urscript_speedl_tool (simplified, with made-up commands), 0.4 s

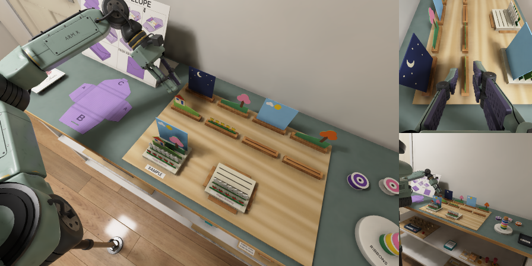R -60 444 475, 64 69 -35, -48 0 -88, 26. Base. Camera 583, 5 84 53, 100 -6 0

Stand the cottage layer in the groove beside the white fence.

speedl(in_tool([-0.005, 0.001, 0.003, 0.00, 0.00, 0.00]), a=5)
rq_move(200)
set_base([0.000, 0.000, 0.000])
